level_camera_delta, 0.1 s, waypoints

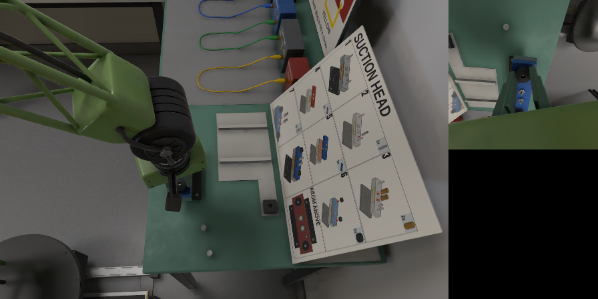R -81 581 231, 0 100 0, -93 0 -38, 24. Base. Camera 674, 2 88 48, 100 -2 0

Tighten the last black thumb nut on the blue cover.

R500499500500574500476 B501500500
